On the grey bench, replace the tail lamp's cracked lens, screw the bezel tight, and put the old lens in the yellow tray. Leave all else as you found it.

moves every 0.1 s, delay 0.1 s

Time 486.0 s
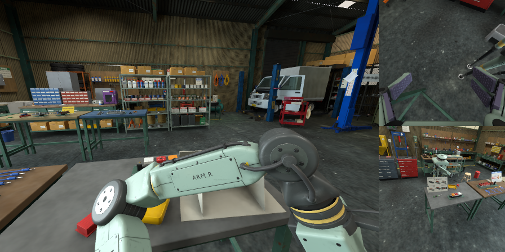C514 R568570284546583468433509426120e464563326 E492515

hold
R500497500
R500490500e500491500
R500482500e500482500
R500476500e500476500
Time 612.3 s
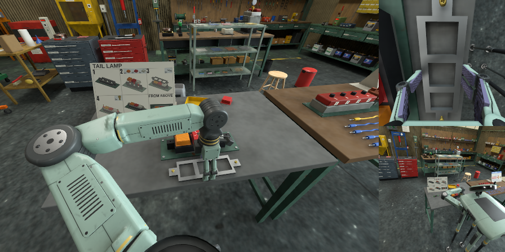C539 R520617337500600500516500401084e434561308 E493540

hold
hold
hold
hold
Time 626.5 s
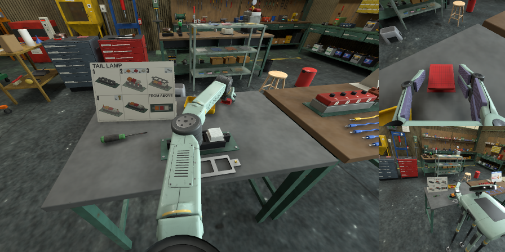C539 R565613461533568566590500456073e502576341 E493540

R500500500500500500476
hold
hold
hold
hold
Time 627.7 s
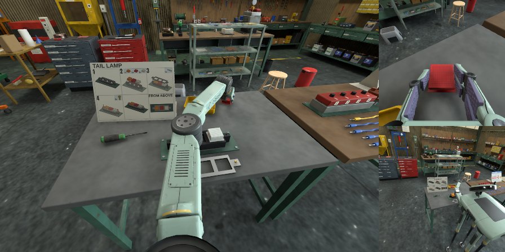C539 R565613461533568566590500456053e502576341 E493540

R500486500
R499478499
R496474493500499501500
R492475485499497501500
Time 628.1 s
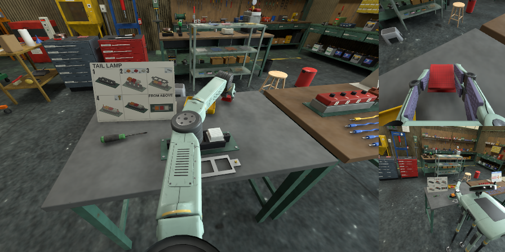C539 R564606460532568566590500456053e502574341 E493540

R486480473499495500500
R480486463500494499500
R475491454500492500500
R474494451499491500500
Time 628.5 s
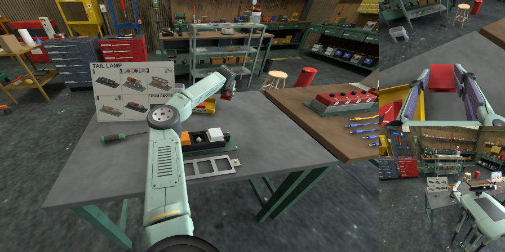C539 R558598448527567569593500463053e486568339 E493540

R475494451499491500500
R475495451499491500500
R474495450498491500500
R474494450498491500500
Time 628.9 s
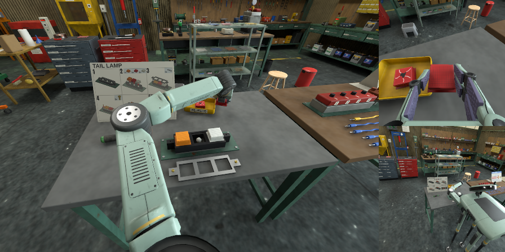C539 R547596427518567572597500476053e465562331 E493540

R474495452499491500500
R474495452499490500500
R474496451499490501500
R475496451499490501500
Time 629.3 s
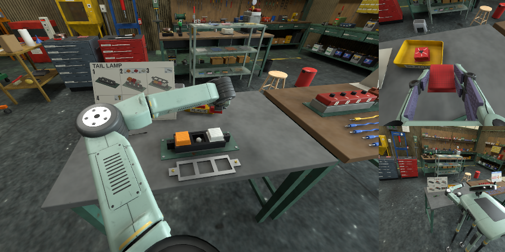C539 R536594407509568573599499489053e452556322 E493540

R475496452499491500500
R474497451499491500500
R474498450499490500500
R475499452499490500500
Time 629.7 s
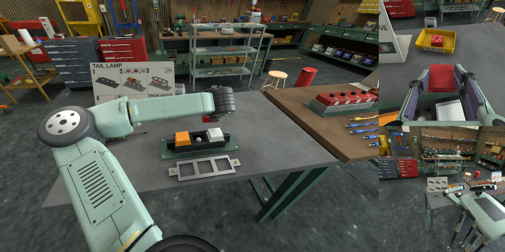C539 R526592386499568574600499502053e442552313 E493540

R476500455499491501500
R479501460499492501500
R485504472499494500500
R491509484499496500500
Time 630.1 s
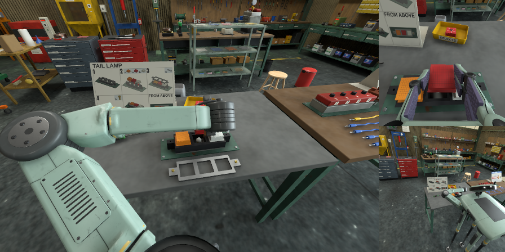C539 R516592368490568573599500513053e435549304 E493540

R496512494
R499513498
R500512500
R501508500
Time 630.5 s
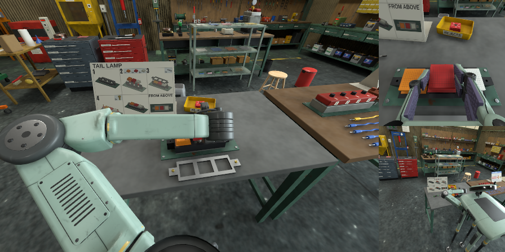C539 R515597366488568572599500516053e433550303 E493540

R501504500
hold
hold
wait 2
R500502499499500498500
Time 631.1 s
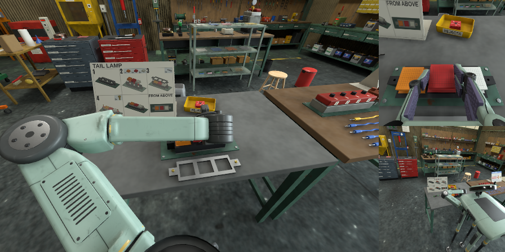C539 R515599366489568572599500516053e433551304 E493540

R501504498499499496500
R501505498499499497500
R500506499
R499505501
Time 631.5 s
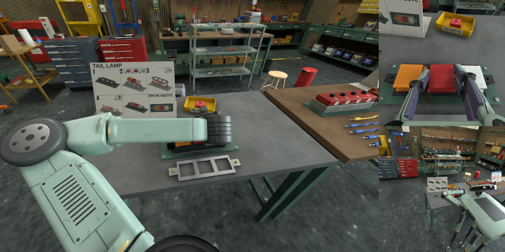C539 R515600365490570571599497517053e433553303 E493540

R498502502
R496501502
R496501503
R498502502
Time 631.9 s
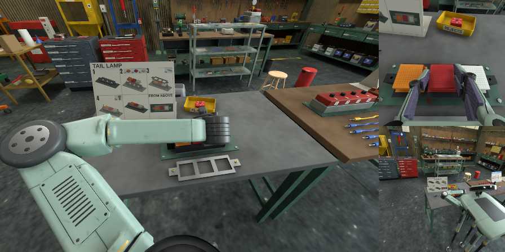C539 R514601366491570571599497516053e432554303 E493540

R499501501501500502500
R500502501502500503500
R500503500502500503500
R501502500502500502500
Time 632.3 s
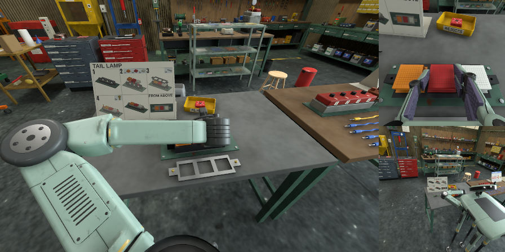C539 R514602366489569572599499516053e432554303 E493540

R501501500
R501501500
hold
hold
R501501500500500500510
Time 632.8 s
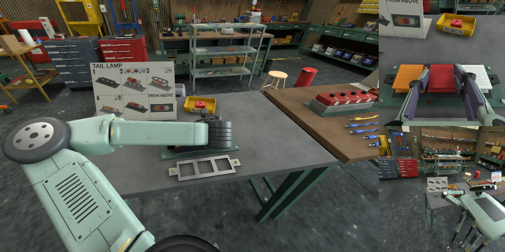C539 R515602366488567573599500516053e433553304 E493540

R501501500500500500505
hold
R500500500
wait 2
R500499498
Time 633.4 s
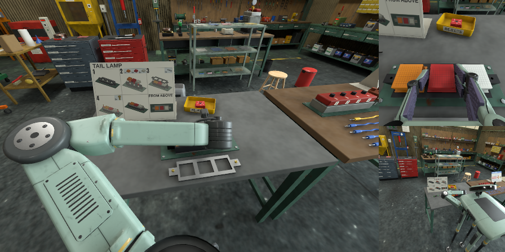C539 R515602366488567573599500516059e433553304 E493540

R501497496
R501494493
R502491491
R502488487
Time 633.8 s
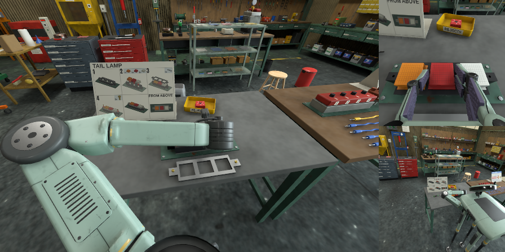C539 R515600364488567573599500516059e433552304 E493540

R503486485499502501500
R503487483496507503500
R503491483493513505500
R503496484489520507500
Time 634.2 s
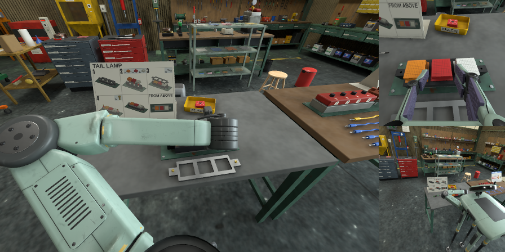C539 R516595357491570571600503509059e433550302 E493540

R503500485486526509500
R503502486485530511500
R503503486484532511500
R503503486484532511500
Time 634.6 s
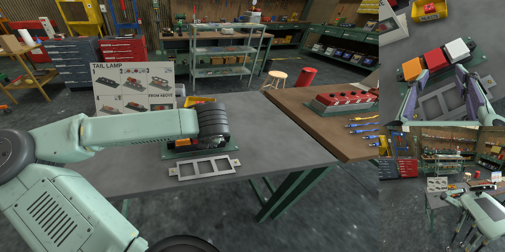C539 R518595350505582557594515470058e427552295 E493540

R503502486484532511500
R503503485483532512500
R502503485484531512500
R502503485484531511500
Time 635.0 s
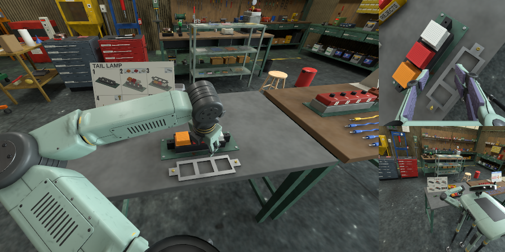C539 R519596344511594531567516428059e427554296 E493540

R502503485484531511500
R502504487485529511500
R501506489487525510500
R501511492491517506500
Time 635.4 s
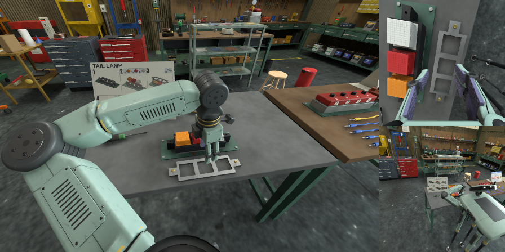C539 R519597338505600507529505404058e432555304 E493540

R500514496495509503500
R500513498498504502500
R500510500
hold
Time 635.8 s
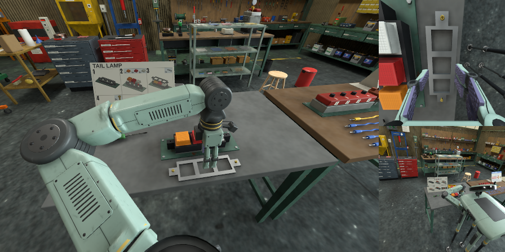C539 R520603337500600499516500401059e435557308 E493540

R500501500
hold
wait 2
R500502500500500500540
R500505500
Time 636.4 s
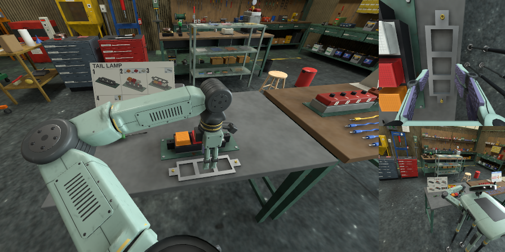C539 R520603337500600500516500401059e435557308 E493540

R500508500e497507501
R499511499e497510501
R499514499
R500515499
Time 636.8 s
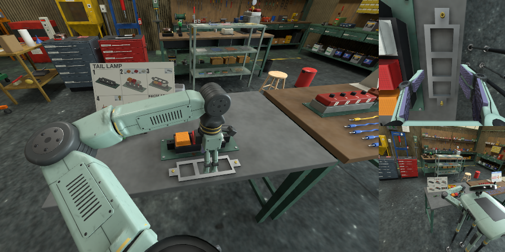C539 R519607337500600500516500401082e435560309 E493540

R500514500
R500515500
R500514500
R500512500
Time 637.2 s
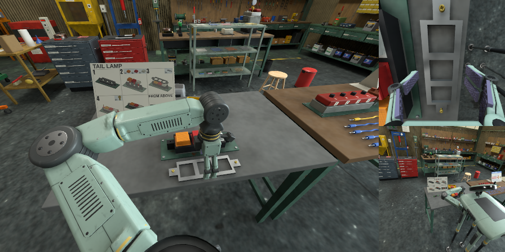C539 R519613336500600500516500401099e434563309 E493540

R500510500
R500507500
hold
hold
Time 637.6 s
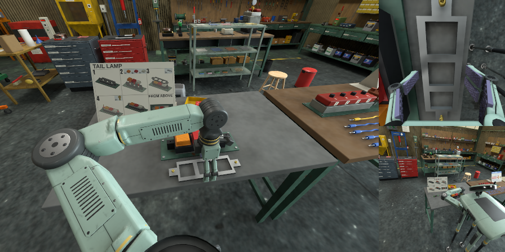C539 R519617336500600500516500401099e434565309 E493540

hold
R499500500500500500479
hold
R500500500
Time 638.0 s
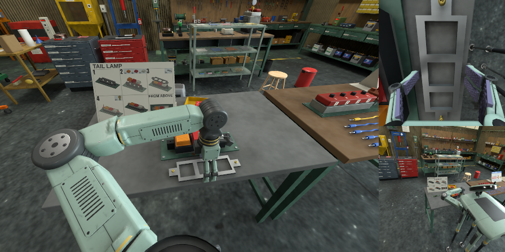C539 R519618336500600500516500401095e434565309 E493540

hold
hold
hold
R500500500500500500493
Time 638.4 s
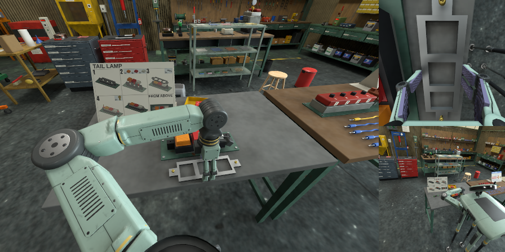C539 R519617336500600500516500401084e434565309 E493540

R500500500500500500504
hold
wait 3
R500498500
R500495500
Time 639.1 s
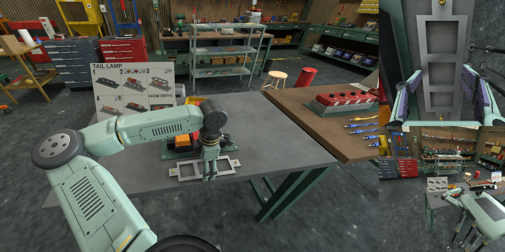C539 R519617336500600500516500401084e434565309 E493540

R500487500
R500480500
R500472503
R499467506
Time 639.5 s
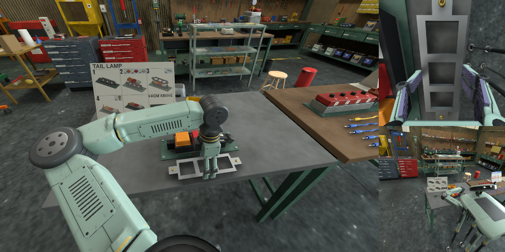C539 R519613336500600500516500401084e434563308 E493540

R498466512e505480499
R497469519e506473497
R496477528e507476499
R495485534e508487504
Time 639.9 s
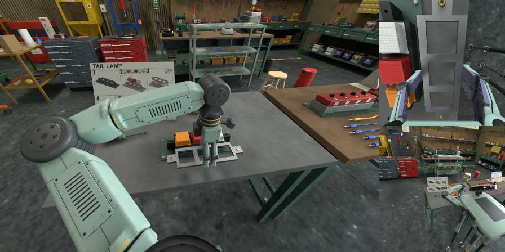C539 R519600341500600500516500401084e436554308 E493540

R494494538
R493498539
R494500538501500500500
R495501533
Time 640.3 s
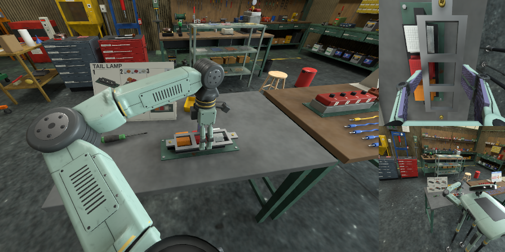C539 R516596356500600499516499401084e440552311 E493540

R496504524
R497506514
R499507506
R500507502
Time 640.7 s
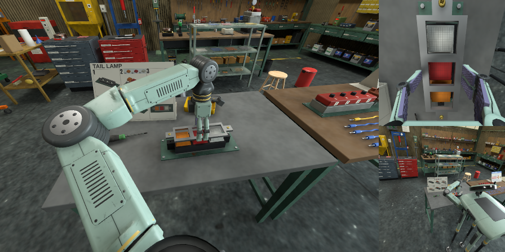C539 R514598367500600500516500401084e443553314 E493540

R501507500
R500506499
R500504499
R500503499
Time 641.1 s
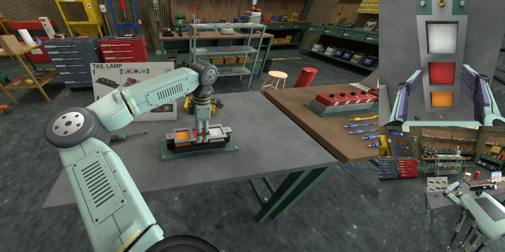C539 R515601367500600500516500401084e443554315 E493540

R500503500
hold
hold
hold
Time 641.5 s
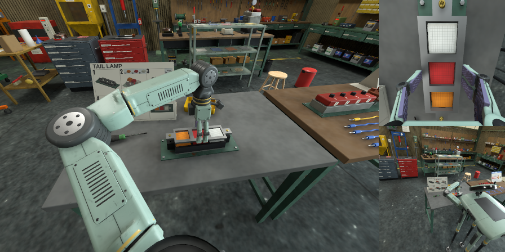C539 R515601367499600500516500401084e443554315 E493540

hold
hold
hold
R499499500501500497500
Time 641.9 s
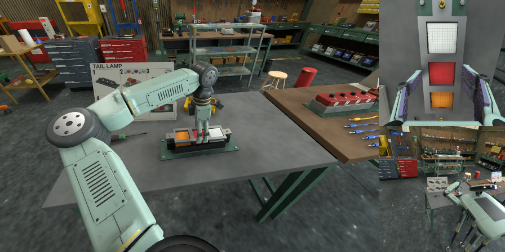C539 R515601367500600500516500401084e443555315 E493540

R499498499501499496500
R500499499501499497500
hold
R500501500
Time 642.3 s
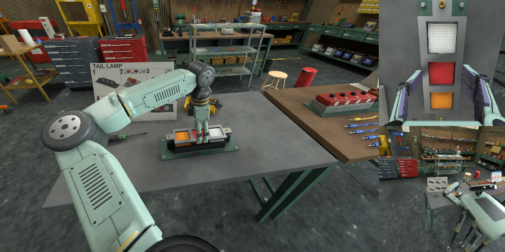C539 R515601367503600501517500401084e441556314 E493540

hold
R500501500
hold
hold
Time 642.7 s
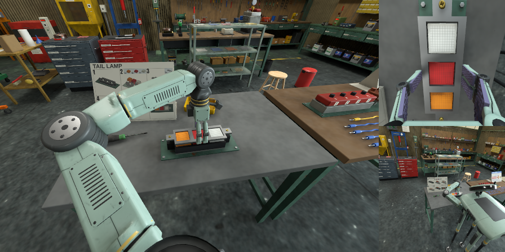C539 R514602367503600501517500401084e441556314 E493540

hold
R499500500
R499502500
R500505500500500499500
R500508500
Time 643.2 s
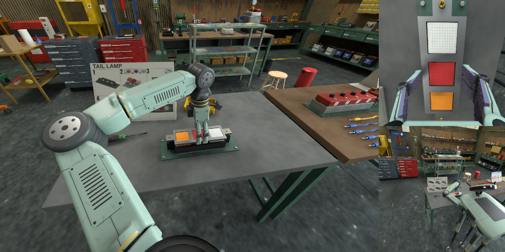C539 R514602367503600501517500401084e441556314 E493540

R500508500
R500507500500501500500
R500504500
R500502500
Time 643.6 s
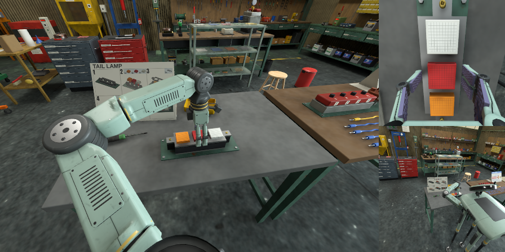C539 R514606367504600501516500401084e440558313 E493540

hold
hold
R500501500500500499511
hold
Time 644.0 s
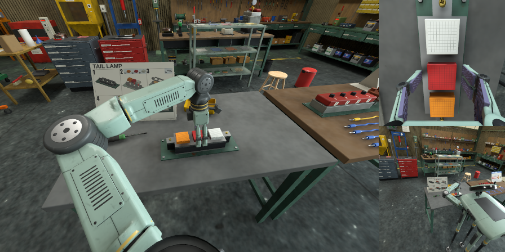C539 R514606367504600501516500401084e440558314 E493540

hold
hold
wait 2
R500494500
R500488500
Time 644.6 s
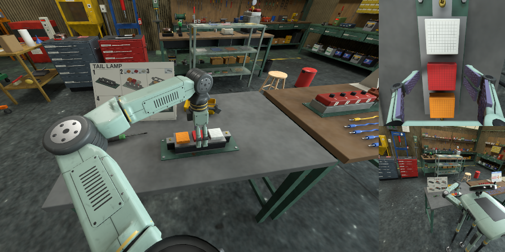C539 R514606367505600501516500401095e440559313 E493540

R499480500501498500500
R496476500501496500500
R490478501503491500500
R483484501505484500500
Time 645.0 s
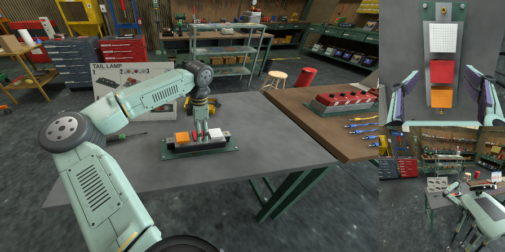C539 R514599367505600502519501402095e440555312 E493540

R476489502507477499500
R472494502508473498500
R470497502509472498500
R469497502509471497500
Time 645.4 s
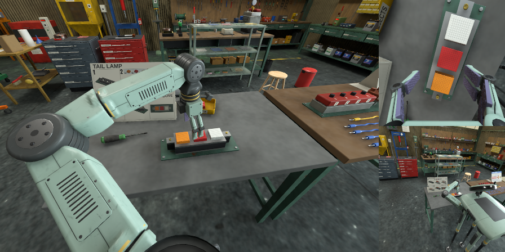C539 R505594368504599512547509412095e434551304 E493540

R469497503508472497500
R469497502507472496500
R469497502507471496500
R468498502507471496500
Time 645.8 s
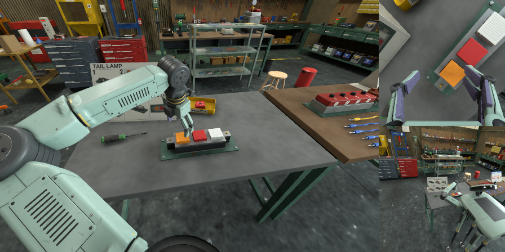C539 R492593369501597525579515440095e427549293 E493540

R468498502506471495500
R468499502506471495500e490503480
R468499502505471494500e492502482
R468499502504472494500e494499483
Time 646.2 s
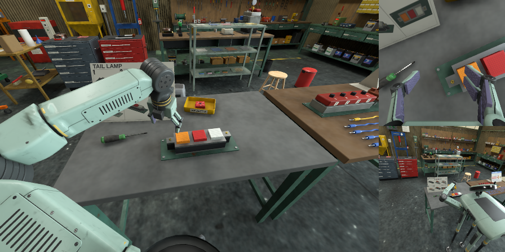C539 R478592370495594533597512479095e422549283 E493540

R468499502503472494500e495499485
R468499501503471493500
R468500501502471493500
R467501501502471492500
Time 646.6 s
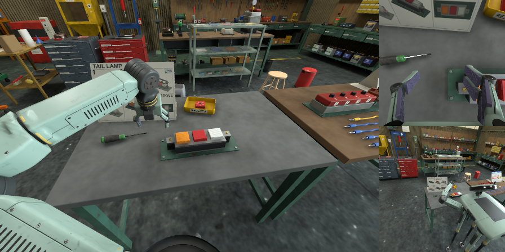C539 R463592371490593535597501526095e420549275 E493540

R468501502501471492500
R468502502500471492500
R468502501499471492500
R469502500498472492500
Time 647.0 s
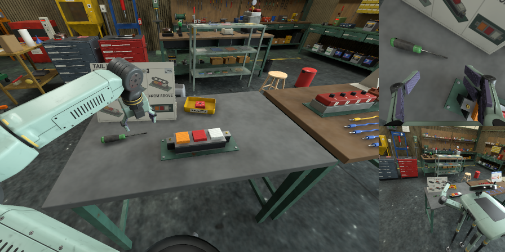C539 R452592371487594531580491559095e419549273 E493540

R469502501497472492500
R470503501497472492500
R469503501497471492500
R469503501496471492500
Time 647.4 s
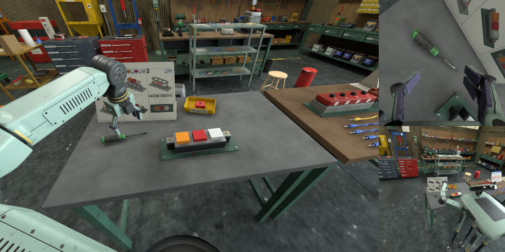C539 R439593372488597522548486587095e419549273 E493540

R470503501495471493500
R471504501494472493500
R470504501494472493500
R471504501494473493500
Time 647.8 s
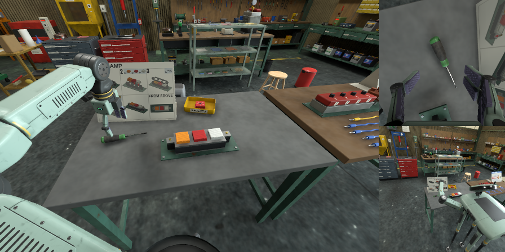C539 R426595372492599511506490599095e420549277 E493540

R475508500495476495500
R481511500496482496500
R488516500497488498500
R494519501499494499500
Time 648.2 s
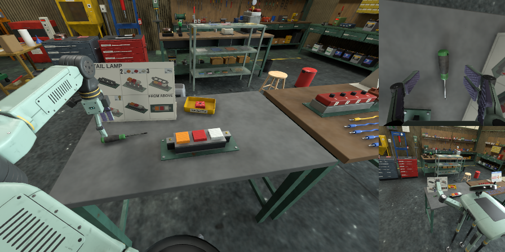C539 R415598372499600501472498596095e421551282 E493540

R498518501
R499511500
R500505500
hold
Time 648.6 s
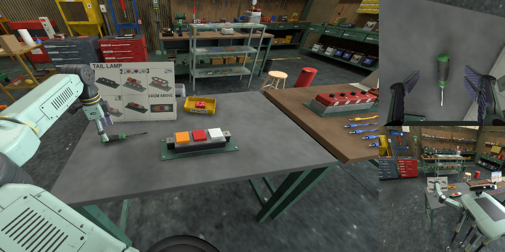C539 R414605373500600500467500594095e421554283 E493540

hold
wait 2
R501503501500500500460
R502507503500501500460
R503513504499501500460
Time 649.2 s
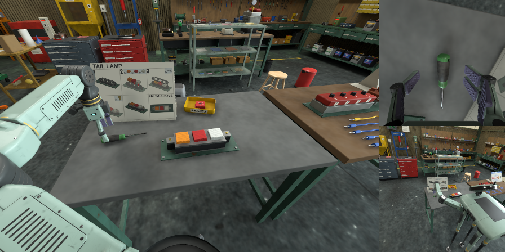C539 R414605373500600500467500594095e421554283 E493540

R502517504499501500463
R501520503500501500500
R500519501
R500515500
